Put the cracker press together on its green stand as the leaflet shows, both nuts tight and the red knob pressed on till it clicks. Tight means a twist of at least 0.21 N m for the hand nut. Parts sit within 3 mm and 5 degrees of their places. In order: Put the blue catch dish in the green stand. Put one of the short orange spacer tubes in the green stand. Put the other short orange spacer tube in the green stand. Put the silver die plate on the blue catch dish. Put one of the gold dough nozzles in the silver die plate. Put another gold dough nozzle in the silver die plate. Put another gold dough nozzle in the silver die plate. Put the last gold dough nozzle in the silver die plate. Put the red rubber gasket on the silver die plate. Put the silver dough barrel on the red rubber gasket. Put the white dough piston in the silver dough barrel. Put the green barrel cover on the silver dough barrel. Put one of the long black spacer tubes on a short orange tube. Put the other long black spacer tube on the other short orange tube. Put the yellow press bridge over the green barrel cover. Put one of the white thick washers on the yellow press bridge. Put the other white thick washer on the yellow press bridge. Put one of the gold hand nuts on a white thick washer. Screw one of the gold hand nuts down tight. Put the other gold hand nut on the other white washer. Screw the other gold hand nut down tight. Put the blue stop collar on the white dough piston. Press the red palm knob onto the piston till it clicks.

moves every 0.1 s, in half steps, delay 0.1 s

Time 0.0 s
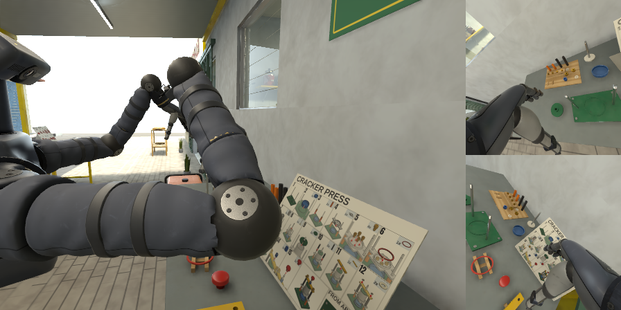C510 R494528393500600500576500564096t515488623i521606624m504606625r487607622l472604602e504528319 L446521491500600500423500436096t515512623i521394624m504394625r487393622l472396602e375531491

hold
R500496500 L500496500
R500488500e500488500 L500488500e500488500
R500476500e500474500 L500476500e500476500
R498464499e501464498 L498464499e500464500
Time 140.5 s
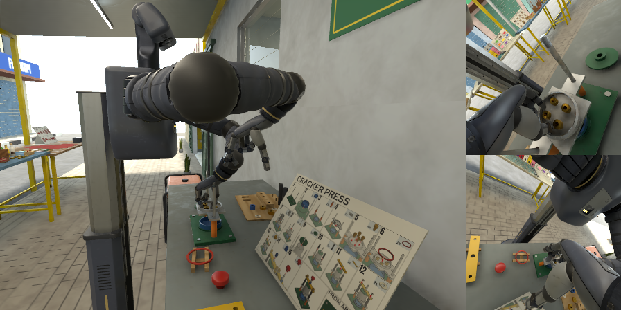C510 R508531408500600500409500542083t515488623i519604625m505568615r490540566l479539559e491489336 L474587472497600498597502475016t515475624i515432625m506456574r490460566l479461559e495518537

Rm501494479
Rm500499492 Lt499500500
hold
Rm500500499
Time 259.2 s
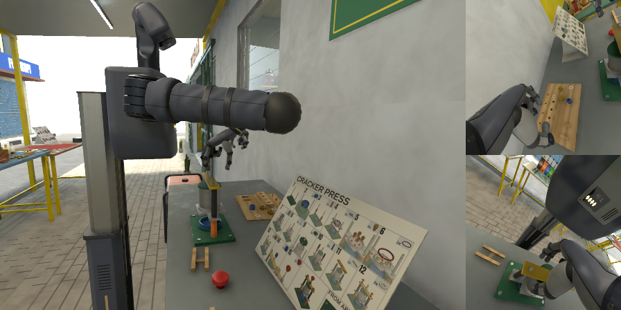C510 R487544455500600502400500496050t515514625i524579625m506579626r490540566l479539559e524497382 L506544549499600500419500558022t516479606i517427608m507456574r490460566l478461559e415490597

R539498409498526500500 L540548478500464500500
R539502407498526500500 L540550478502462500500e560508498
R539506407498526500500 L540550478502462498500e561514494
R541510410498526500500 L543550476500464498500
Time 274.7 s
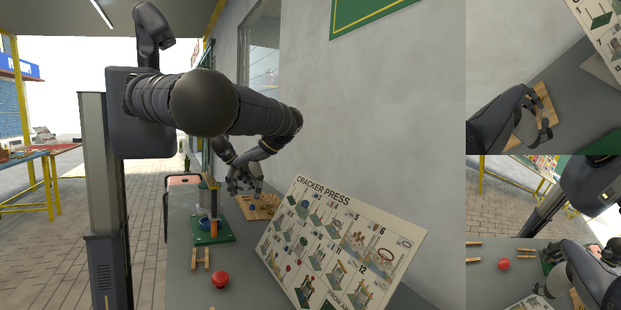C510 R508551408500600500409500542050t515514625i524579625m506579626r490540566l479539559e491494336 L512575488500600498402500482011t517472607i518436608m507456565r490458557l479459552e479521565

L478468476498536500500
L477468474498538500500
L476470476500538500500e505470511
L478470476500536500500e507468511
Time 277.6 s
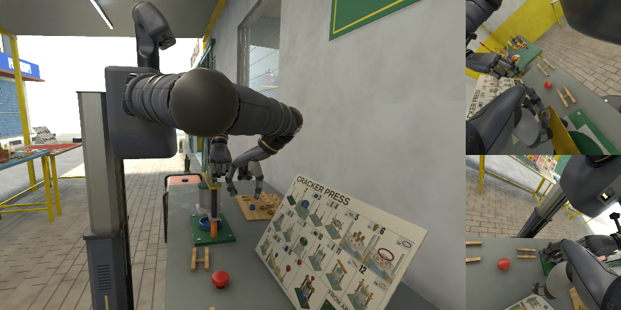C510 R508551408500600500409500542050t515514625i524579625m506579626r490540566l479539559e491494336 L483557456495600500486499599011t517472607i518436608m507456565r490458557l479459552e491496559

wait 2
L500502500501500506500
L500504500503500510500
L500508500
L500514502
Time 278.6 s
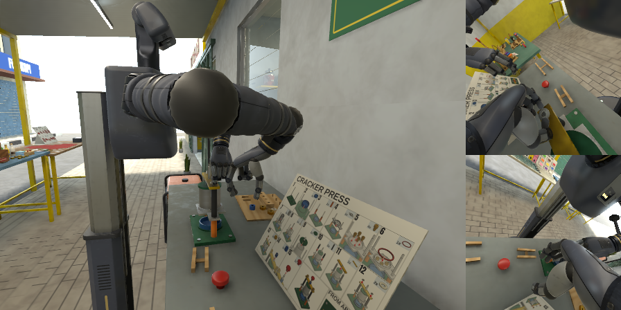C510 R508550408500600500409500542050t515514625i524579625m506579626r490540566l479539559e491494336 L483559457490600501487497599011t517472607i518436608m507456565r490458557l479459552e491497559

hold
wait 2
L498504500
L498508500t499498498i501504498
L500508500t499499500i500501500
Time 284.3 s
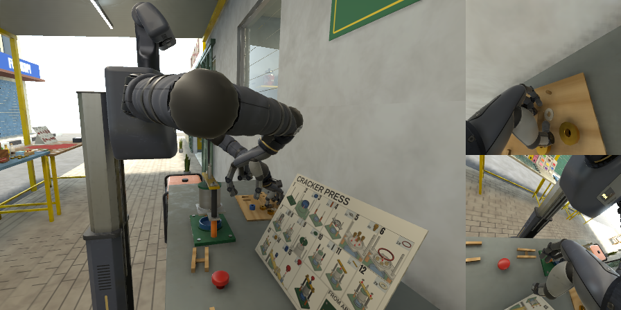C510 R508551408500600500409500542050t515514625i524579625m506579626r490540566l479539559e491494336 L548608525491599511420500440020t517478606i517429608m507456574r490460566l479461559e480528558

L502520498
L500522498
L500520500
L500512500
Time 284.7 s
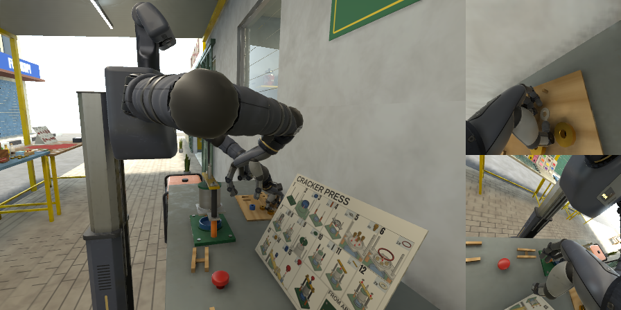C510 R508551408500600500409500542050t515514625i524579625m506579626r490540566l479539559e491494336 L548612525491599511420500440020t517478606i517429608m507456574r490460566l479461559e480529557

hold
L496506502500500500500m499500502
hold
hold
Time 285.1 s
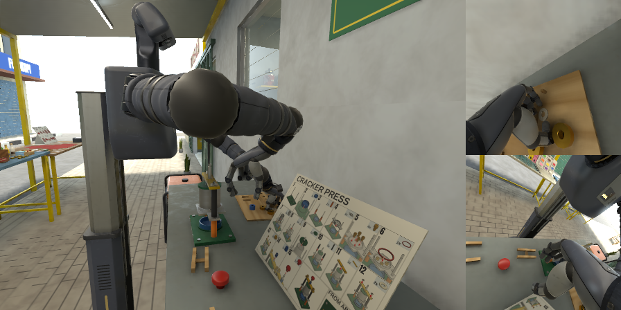C510 R508551408500600500409500542050t515514625i524579625m506579626r490540566l479539559e491494336 L549612525492599511420500440020t517478606i517429608m506456573r490460566l479461559e480530556

Li500499499m500500502
hold
Li500499500
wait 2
L498504504502500502500
L498504504506500505500
L498504504509500507500
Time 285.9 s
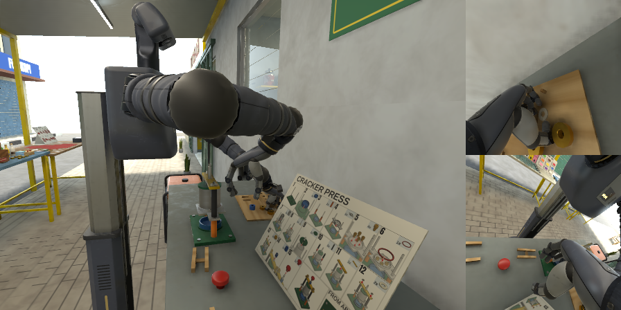C510 R508551408500600500409500542050t515514625i524579625m506579626r490540566l479539559e491494336 L548612525491599513420500441021t517478606i517428608m506457574r490460566l479461559e480530556

L498504504509498509500
L498502502509498507500
L498502502507500507500
hold
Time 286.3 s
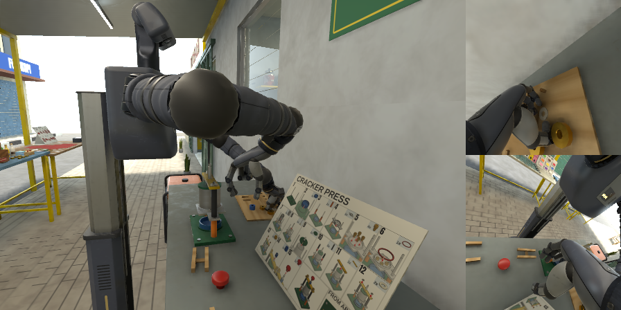C510 R508551408500600500409500542050t515514625i524579625m506579626r490540566l479539559e491494336 L548612525486597519420500440021t517478606i517428607m506457575r490460566l479461559e482530552

Lm500500499
Li500500501
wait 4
L498502502502500498500i499500501
L498504502504500496500
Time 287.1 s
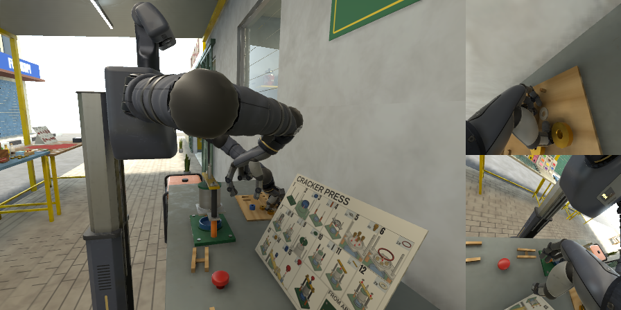C510 R508551408500600500409500542050t515514625i524579625m506579626r490540566l479539559e491494336 L548612525485597520420500440021t517478606i517428607m506456574r490460566l479461559e483530552

hold
hold
Lt500496500i500504500
Lt500495500i500505500
Li501505500
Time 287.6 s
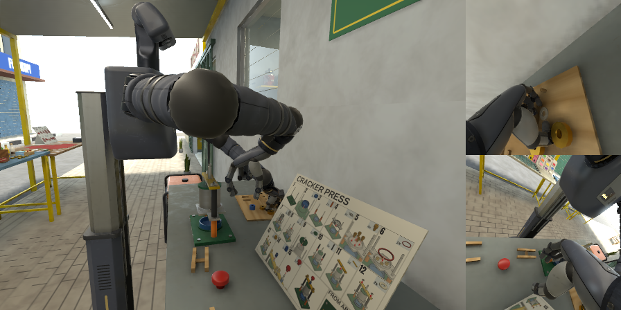C510 R508551408500600500409500542050t515514625i524579625m506579626r490540566l479539559e491494336 L548612525487597522420503440020t517478606i517429608m506456574r490460566l479461559e483530551

Li500505500
Li500505500
Lt500498500
Lt500497500i500504500
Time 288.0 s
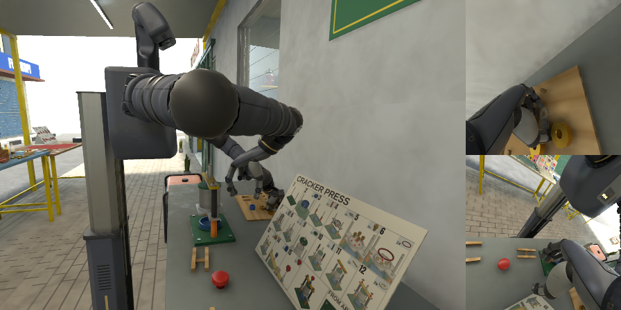C510 R508551408500600500409500542050t515514625i524579625m506579626r490540566l479539559e491494336 L548612525487597522420503440012t517473606i517435607m506457574r490460566l479461559e483530551

Lt500496501i500504501
Lt500499500i500502500
Lt501498498i501504498m500500497r500500497l500500497
Ll501500497
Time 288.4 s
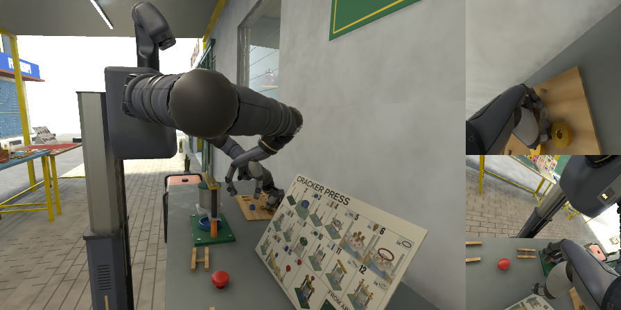C510 R508550408500600500409500542050t515514625i524579625m506579626r490540566l479539559e491494336 L548612525487597522420503440011t517472607i518436608m506457574r490460566l479461559e483530551

Lt501496498i501505498m500500497r500500497
Lm500500497r500500497l501499498
hold
L500502500m500500497r500500497l500500498
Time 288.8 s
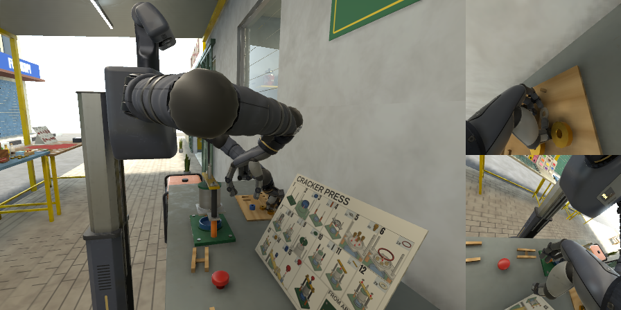C510 R508550408500600500409500542050t515514625i524579625m506579626r490540566l479539559e491494336 L548612525487597522420503440011t517472606i518436607m506457571r490460563l479461557e483530551

L500498500m500500497r500500497l500500498
L500492500
L500484502m500500497r499499498l500499498
L500478500
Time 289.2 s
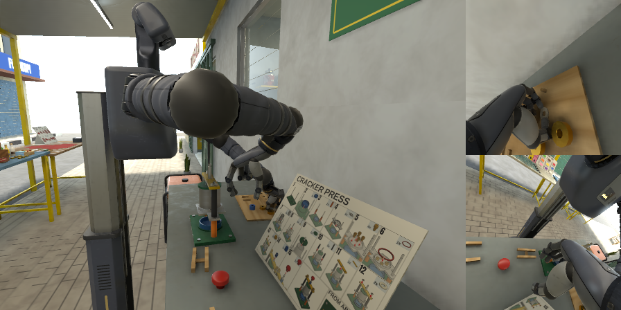C510 R508551408500600500409500542050t515514625i524579625m506579626r490540566l479539559e491494336 L548612525486597522420502440010t518472606i518436608m506456567r491460559l479460554e483530552

L500474500e505482511
L500474500m500499499r500498499
L500484500
L500494500
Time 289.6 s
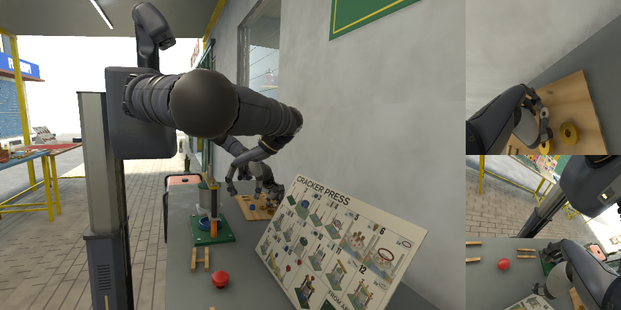C510 R508551408500600500409500542050t515514625i524579625m506579626r490540566l479539559e491494336 L548606525486597522420503440010t518471606i518436608m506456565r490459558l478459553e483527554

hold
hold
L494484497500506500500
L488468495500512500500
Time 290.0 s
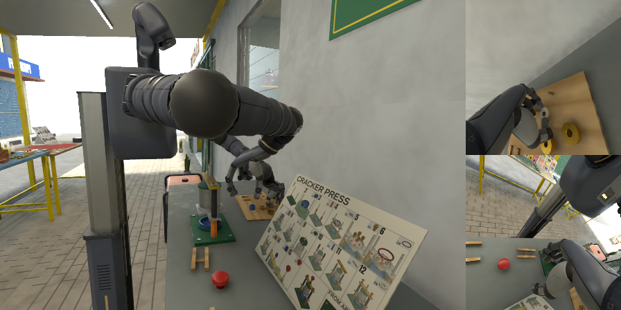C510 R508551408500600500409500542050t515514625i524579625m506579626r490540566l479539559e491494336 L548605525486597522420502440011t518471606i518436608m506456564r490458557l479459552e483527554

L479458494500522500500
L469456491500532500500
L465458488500536500500
L465462488500536500500e479468544
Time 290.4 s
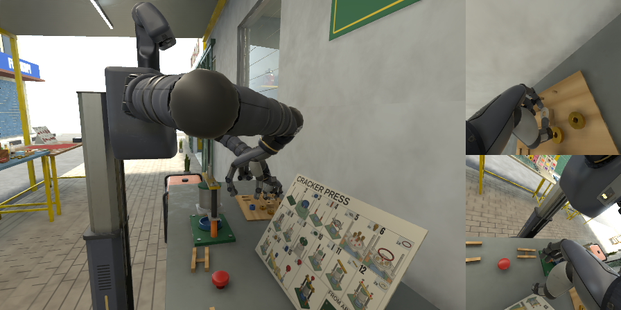C510 R508551408500600500409500542050t515514625i524579625m506579626r490540566l479539559e491494336 L545598524490597524413503451011t518471606i518436608m506456564r490458557l479459552e480522562

L467466489500538500500e480466542
L465468486500538502500e478470540
L465470486500538502500e476474536
L465470488500538500500e474472536
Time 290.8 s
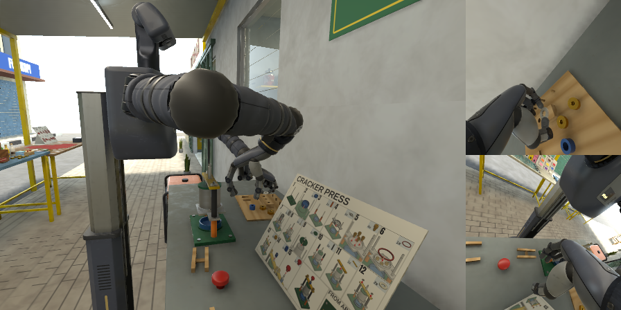C510 R508551408500600500409500542050t515514625i524579625m506579626r490540566l479539559e491494336 L536589521498596526402503481011t518471606i518436608m506456564r490458557l479459552e476516571

L465472488498538500500
L465474488498536500500
L465474488500536500500
L465472488500538500500
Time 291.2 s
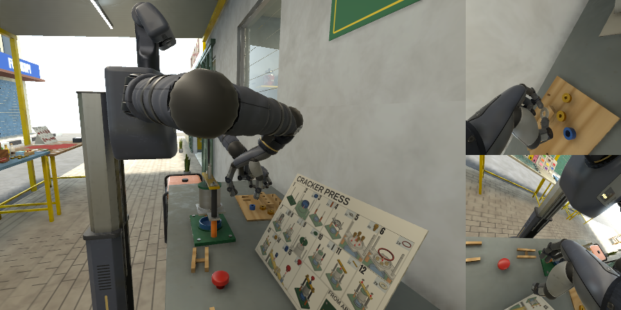C510 R508551408500600500409500542050t515514625i524579625m506579626r490540566l479539559e491494336 L529583518506597525401503510011t518471606i518436608m506456564r490458557l479459552e469510578

L465474488500538502500
L465476488500538502500e471468527
L465476488500538500500t499497499i501506498e474466523
L465476488498538500500
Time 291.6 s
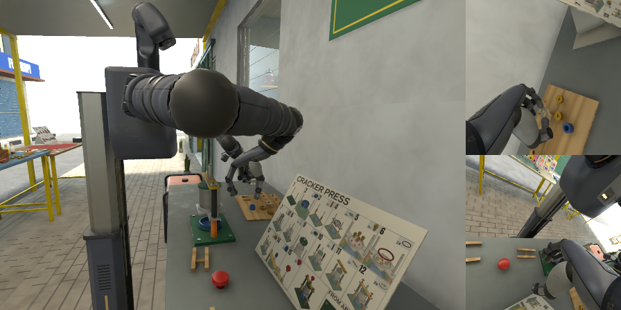C510 R508551408500600500409500542050t515514625i524579625m506579626r490540566l479539559e491494336 L522578516512596524406503535011t518471606i518436608m506456564r490458557l479459552e463504584

L465476488498538502500
L467476489500536500500
L465478488500536500500
L465478490500538502500
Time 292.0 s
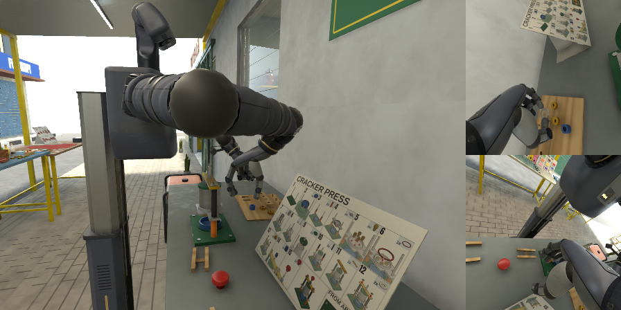C510 R508551408500600500409500542050t515514625i524579625m506579626r490540566l479539559e491494336 L514572512519596518423503563011t517472607i518436608m506456564r490458557l479459552e456498589

L467478491500538502500
L467480489498538500500
Re500502500 L465480488498538500500e485460507
L467480491500538500500e490456503
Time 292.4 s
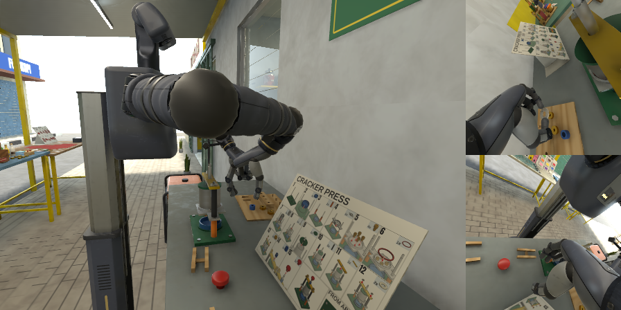C510 R508551408500600500409500542050t515514625i524579625m506579626r490540566l479539559e491494336 L507567510523596512444503583011t517472607i518436608m506456564r490458557l479459552e451491592

L467480491500536502500e490466501
L467480489500536502500e488478503
L467480489500538500500e483488506
L467482489500538500500t501497499i500502500e488496503
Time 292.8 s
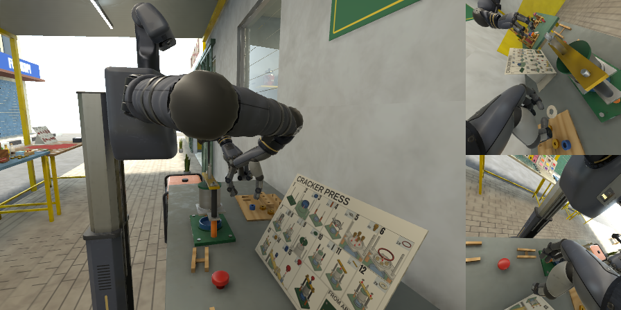C510 R508551408500600500409500542050t515514625i524579625m506579626r490540566l479539559e491495336 L500563507525597506466503594008t517470606i518439607m506456564r490458557l479459552e448484593

L467484489500538500500i500502500e487502505
L465484488500540500500t501497501i500503502m500501510r500502509l500502507e492502501
L465484488500540502500t500497501i500503501e498498500
L467484489500538502500t500496501i500504501
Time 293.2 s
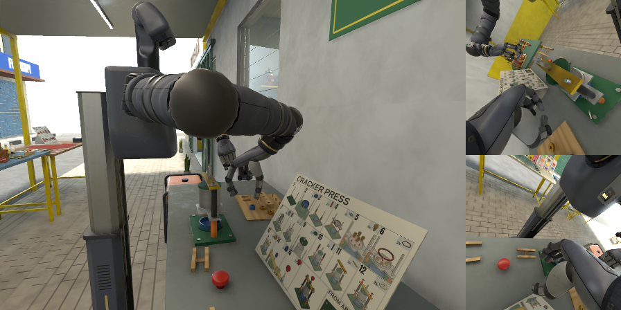C510 R508551408500600500409500542050t515514625i524579625m506579626r490540566l479539559e491494336 L492558504526596497499503600002t518466605i519443607m506456566r490458559l479460554e445484594

L467486489500538500500i501505500
L467486489500538500500t500497500
L467486489500538502500t500497500
L469488489500538502500t500496500
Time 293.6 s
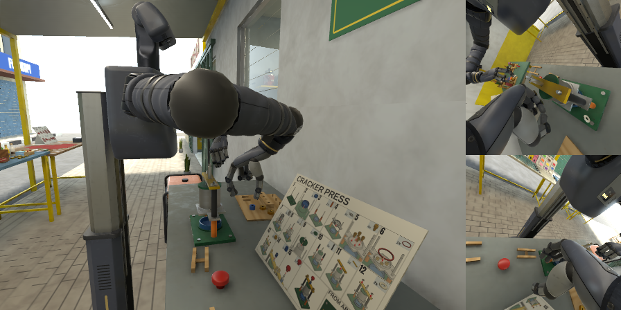C510 R508551408500600500409500542050t515514625i524579625m506579626r490540566l479539559e491494336 L484555501524596490528503596000t518463606i519448608m506457574r490460566l478461559e445483594

L469492489500538500500t500496500
L469494489500536500500t500498500e521496494
L469498489500536500500t500498498i500504498m500500499r500500499e527498489
L471506491500536500500t500497497i500505497m500500497r500500497l501500497e532502485
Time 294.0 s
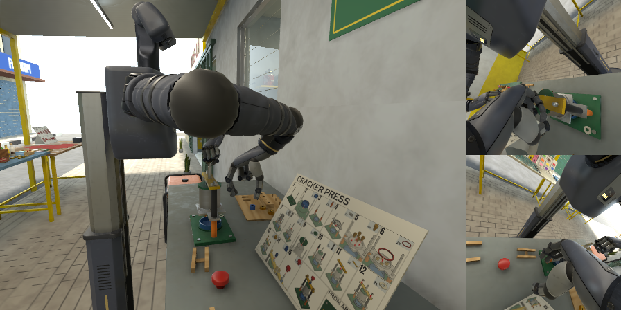C510 R508551408500600500409500542050t515514625i524579625m506579626r490540566l479539559e491494336 L478553499521596484551503586000t518460607i519448608m506457574r490460566l478461559e449483592

L477516494500526502500i501505497e525506490
L486524495500516502500m500500497r500500497e523508490
L494516497m500500497r500500497l501499497e515506491
L498506500500502500500m500500497r500500497e502504500
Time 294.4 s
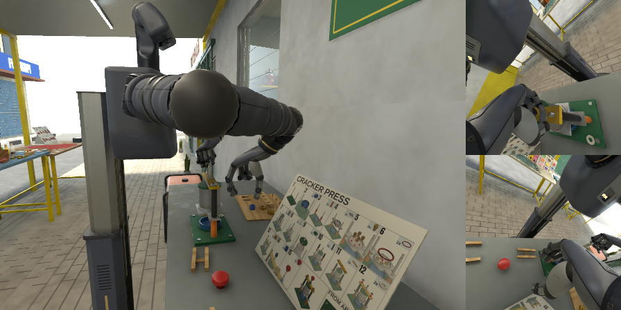C510 R508551408500600500409500542050t515514625i524579625m506579626r490540566l479539559e491495336 L472556497516597479570504571000t517460606i520449607m506457571r490460563l479461557e455484590

Lm500500497r500500497
Lm500500497r500500497l500499498
L500498500m500500497r500499498
Lr500499498
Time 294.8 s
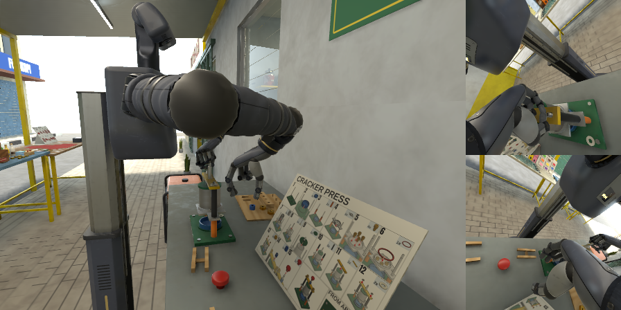C510 R508551408500600500409500542050t515514625i524579625m506579626r490540566l479539559e491495336 L472557497516597479571504571000t517460606i520449607m506456567r490460560l479460554e455485590

Lm500499498l500499499
Lr499499499
Lr499499499
hold
Rt501498500i499503501m500496498
Rt501490501i497512502m499482489
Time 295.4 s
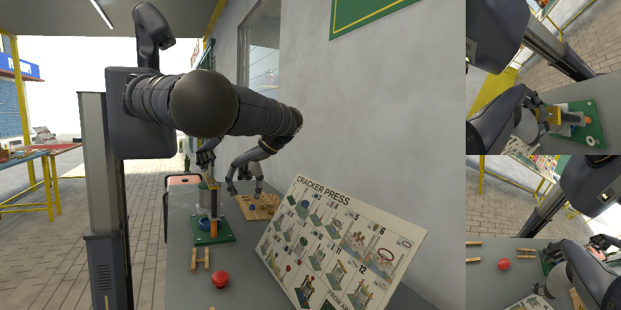C510 R508551408500600500409500542050t515514625i524579625m506579626r490540566l479539559e491494336 L472557497516597479570504571000t517460606i520449607m506455564r490458558l479458552e455485590

Rt500481500i495519500m499468471
Rt500477498i494520498m500471461
Rt500483498i494515497m501483462
Rt500490498
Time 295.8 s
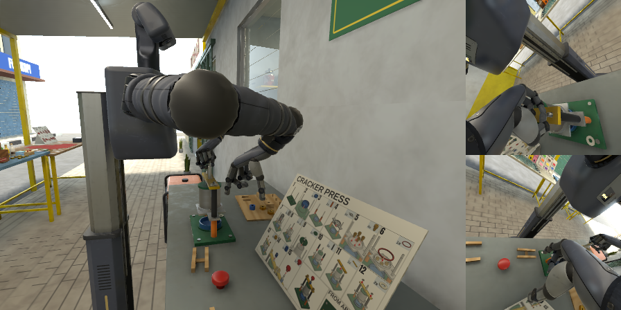C510 R508551408500600500409500542065t515494624i518601625m505546591r490540566l479539559e491494336 L472557497516597479570504571000t517460606i520449607m506455564r490458558l479458552e455485590

hold
Rm500499496
Rt500503501i499497501 L500498500
R497488508t500512501i499489501 L499486506502498500500t500501500i499498500m500500502r500500501l501501501
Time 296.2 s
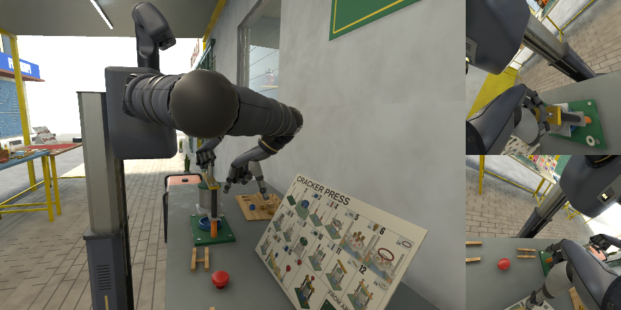C510 R508551408500600500409500542071t515488623i516604624m506543575r490540566l479539559e491494336 L472557497516597479570504571000t517460606i520449607m506455564r490458558l479458552e455485590

R496476520i500488501 L500472518502494500500t500509502i499488501m500501506r500500502l501502503
R490472543500502500500t500512500i500488497 L498458540504486504500t499515501i497481500m500501509r500501506l501502506
R483472567498504502500t500509497i500490490 L496448564505478507500t499515500i497482500r500500505
R479476586498504502500t500511490i501487482e558496546 L496444580507472507500t499510500i498489500m500500505r500500504
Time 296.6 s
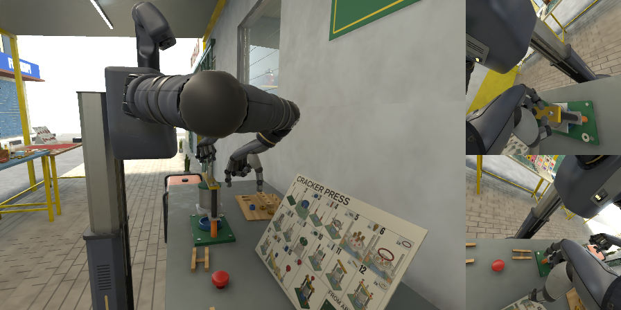C510 R507546414500600500410500543050t515501624i515589624m506543574r490540566l479539559e494494338 L472549503515597483565503576009t517470607i518435608m506457571r490459562l479461556e448483593

R478482598498504502500t501512483i501489485e566498559 L497446590509468509500t500505499m500500502r500500502l500500502
R478490602498504502500t501509485i502490491e568504567 L499450594509466511500t500502500i500499500r500500502
R478494600498504502500t501511491i500497498e565504573 L499452594509464513500
R478498600500506502500t500504497i501496500e560502580 L498456596509464513500r500501501l500500501
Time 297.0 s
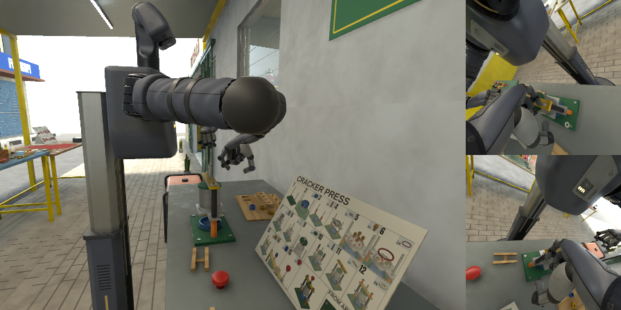C510 R502542436498600497411500546029t516515608i517574607m506543574r490540566l479539559e508494351 L471538523512599492544502590020t517478606i517428608m506457574r490459565l479461559e422484597

R478502602500506502500t500504499i500498500 L498462598509466513500
R478504602498504502500t500499500i500499500 L498468596507466513500
R478506602498504502500t500504499i500496499m500500498r500500499l500501499 L501478593505468513500
R478512602500506502500t500501500i500499500m500501500r500500501l500501500 L501494570505476511500
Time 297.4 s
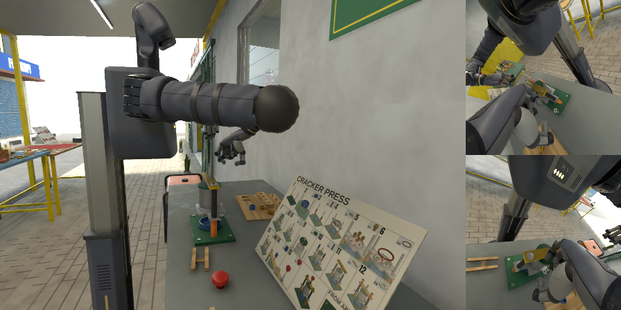C510 R496543458497600495413500549023t516520607i517572607m506543574r490540566l479539559e520495371 L470530544505600498519501598020t516478607i517428608m506457574r490460566l479461560e404490595

R478516600500506502500t500504499i501495499m500500499r500500499l500500499 L500508544503484508500
R478522598500504502500t501501500i500501500m500500501r500500501l500500501 L502510520
R478526596500504502500
R481534593500504500500i499503501 L500500500502500500500
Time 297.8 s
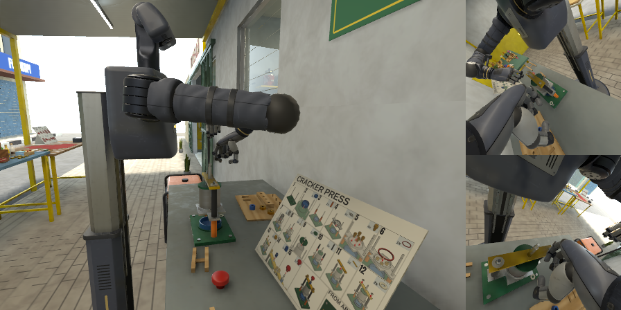C510 R491547481495600493414499552019t517523606i517569607m506543574r490540566l479539559e527497394 L469531553500600499509501600020t516478607i517428608m506457574r490460566l479461560e400492594

R481540587500504500500t500499500
R485548571500504500500
R489554551
R495566528502502500500
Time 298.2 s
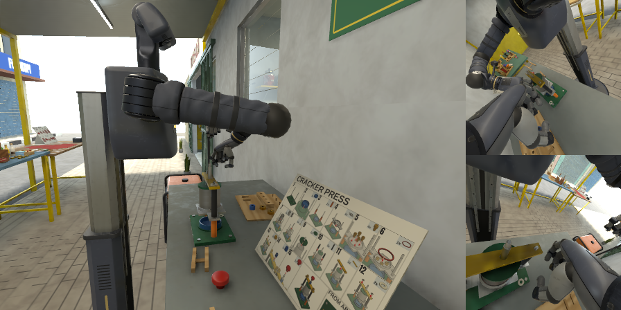C510 R487556498494600492416499554020t517522606i517572608m506543574r490540566l479539560e526502413 L469531553500600500509500600020t516478607i517428608m506457574r490460566l479461560e400492594

R499578510
R500590502
R500600500 L500500498
R500604500
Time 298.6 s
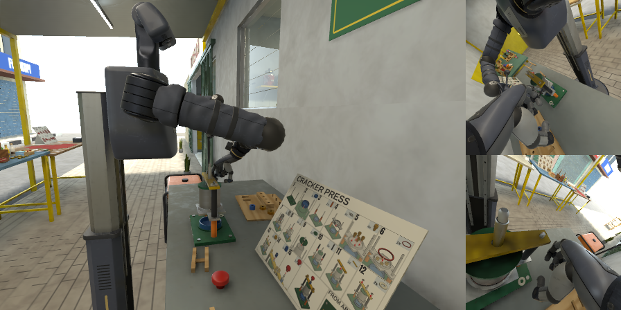C510 R486574501493600493416498555021t517522606i517572608m506543574r490540566l479539560e524511417 L469530553500600500509500600020t516478607i517428608m506457574r490460566l479461560e400492594

R500604500
R500600498
R500596498
R500574498
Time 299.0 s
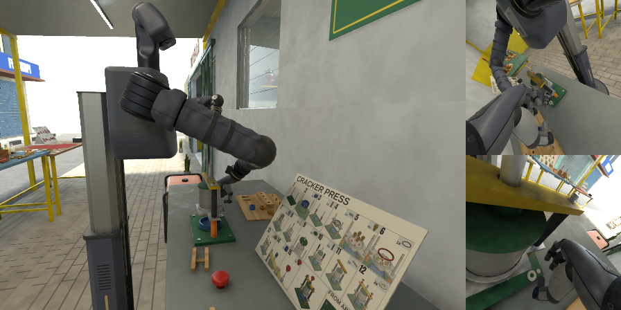C510 R486597501493600493416498555021t517522606i517572608m506543574r490540566l479539560e519524419 L469531553500600500509500600020t516478607i517428608m506457574r490460566l479461560e400492594

R500546500
R500522500
R498508500500500500500
R500500500
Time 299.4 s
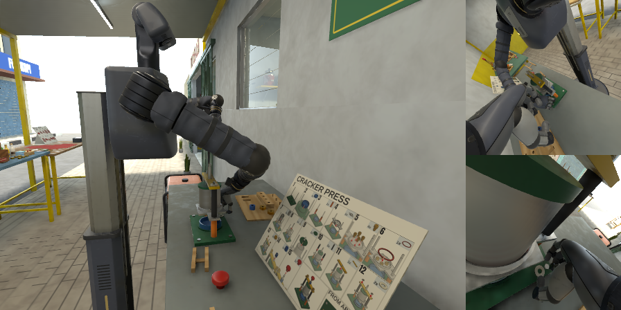C510 R486606501494600493416498555021t517522606i517572608m506543574r490540566l479539560e515530421 L469531553500600500509500600020t516478607i517428608m506457574r490460566l479461560e400492594

hold
hold
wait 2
R502510498
R502520496
